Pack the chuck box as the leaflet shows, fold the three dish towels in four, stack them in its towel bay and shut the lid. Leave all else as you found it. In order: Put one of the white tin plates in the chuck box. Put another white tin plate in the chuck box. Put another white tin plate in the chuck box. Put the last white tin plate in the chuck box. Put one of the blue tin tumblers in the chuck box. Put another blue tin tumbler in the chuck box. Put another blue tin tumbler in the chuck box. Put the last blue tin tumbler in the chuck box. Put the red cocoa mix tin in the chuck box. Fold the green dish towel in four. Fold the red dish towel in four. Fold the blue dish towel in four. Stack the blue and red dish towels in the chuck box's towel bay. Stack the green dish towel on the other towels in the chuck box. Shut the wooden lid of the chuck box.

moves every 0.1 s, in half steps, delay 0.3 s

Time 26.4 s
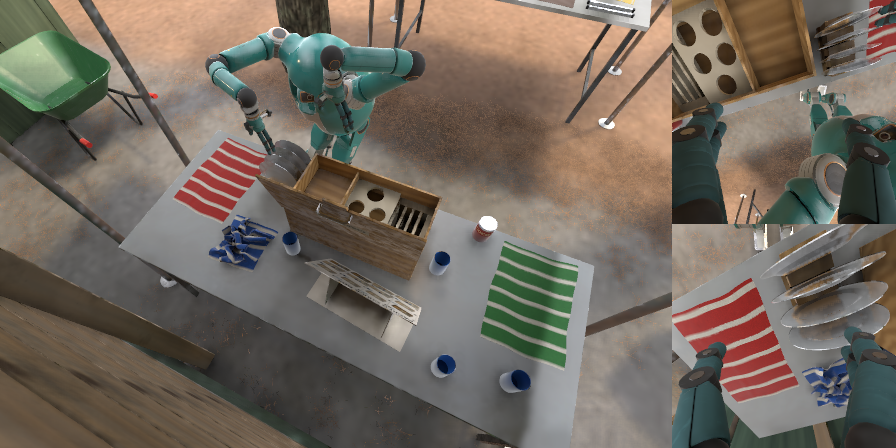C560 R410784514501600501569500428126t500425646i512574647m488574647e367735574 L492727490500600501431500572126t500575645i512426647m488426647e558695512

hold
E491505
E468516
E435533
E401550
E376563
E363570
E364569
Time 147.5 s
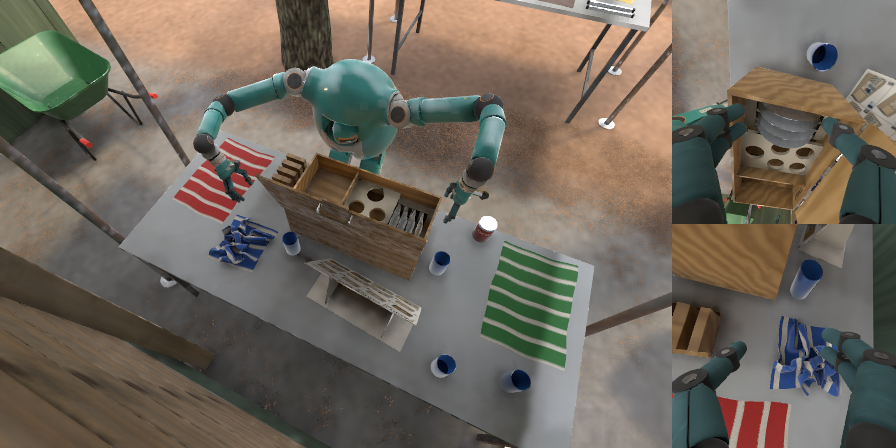C560 R399790452550580468474479406083t500449646i512550647m488550647e372761543 L591763414485598508474504404086t500552646i512449647m488449646e622714480

R540534446506506489500
R544536449505504493500
R545536451505504495500
R545538453505504495500
R545536451503504494500e535510453
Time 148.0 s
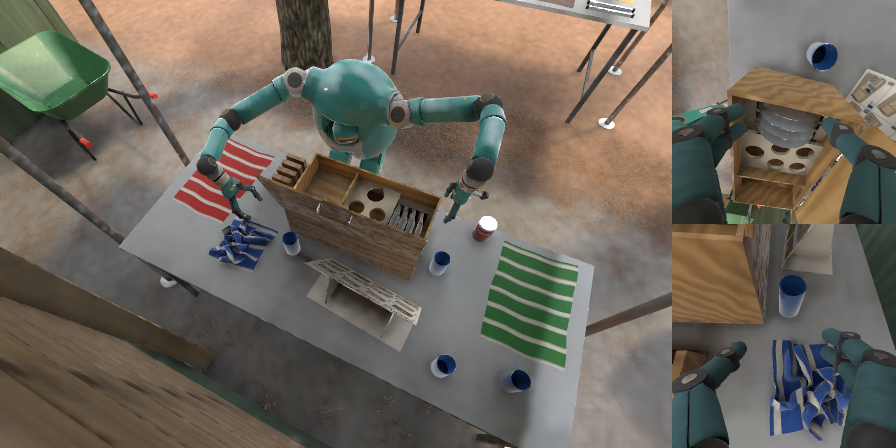C560 R408799437561573469461493408083t500449646i512550647m488550647e379768528 L591763414485599508474504404086t500552646i512449647m488449646e622714480

R541534452503502494500e534508455
R525522472503502496500e523504472
R510510492e508504491
hold
hold
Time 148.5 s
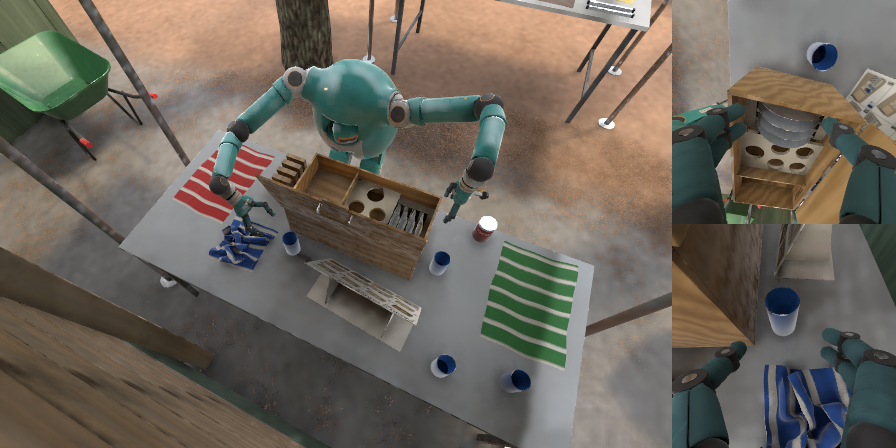C560 R420808423564571470458499409083t500449646i512550647m488550647e389772515 L591763414485599508474504404086t500552646i512449647m488449646e622714480

hold
hold
R500498500
R498496502
R498494500
R500498500
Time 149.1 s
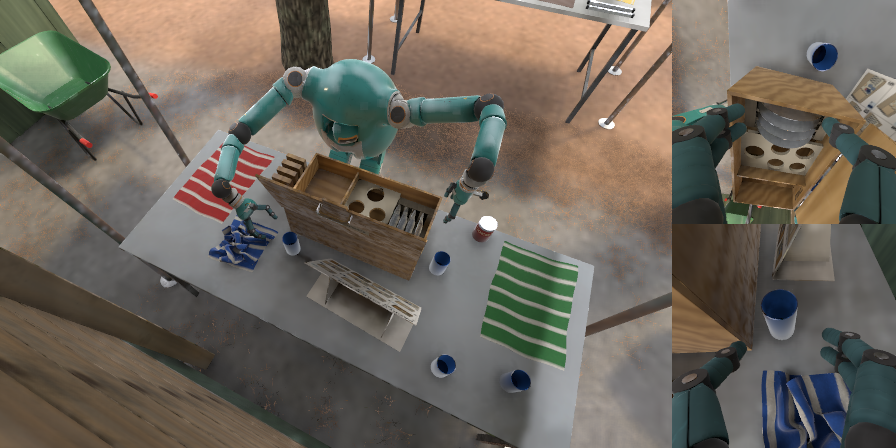C560 R422809422564571470457500409083t500449646i512550647m488550647e390772514 L591763414485598508474504404086t500552646i512449647m488449646e622714480

hold
hold
R511506494t500504500i500497500m500497500
R524514490t500506500i500496500m500496500
R531518487t500503500i500497500m500497500
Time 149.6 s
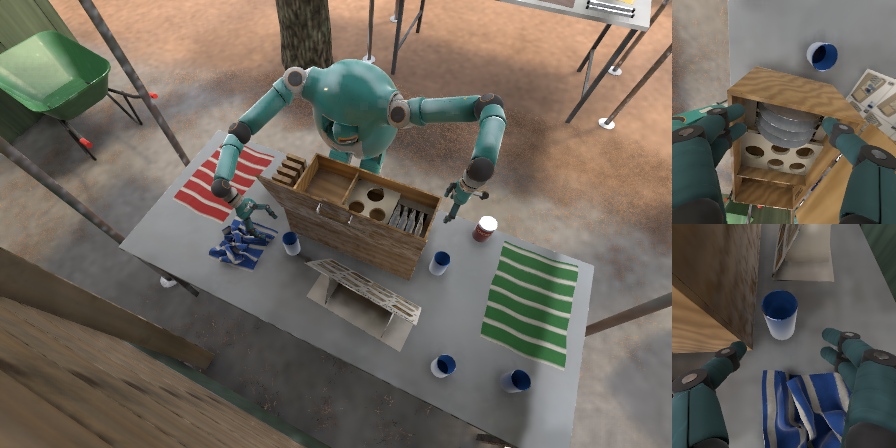C560 R421809422564571470457500409083t500449646i512550647m488550647e389772514 L591763414485598508474504404086t500552646i512449647m488449646e622714480

R528518489t500505500i500496500m500496500
R528518489t500499500i500499500m500499500
R526518488t500502500i500496500m500496500
R527518486t500498500i500501500m500501500
R529518487500498500500
